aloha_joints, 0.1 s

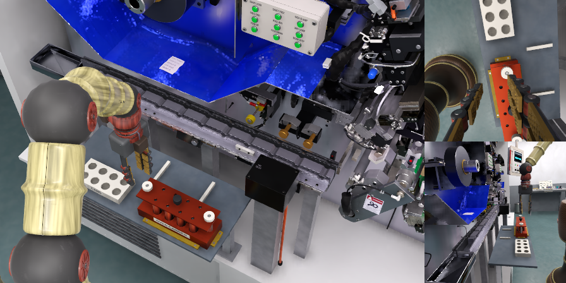R joints -42 8 34 97 0 41 122, 416 351 204, 0 0 -100, 99 17 0, 42. Torso joints 260. Base. Camera -29 -457 1428, 42 47 -78, 73 -68 -2
[-0.736, 0.142, 0.600, 1.684, 0.002, 0.709, 2.136, 0.32, 0.260, 0.000, 0.000, 0.000]

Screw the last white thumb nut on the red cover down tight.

done
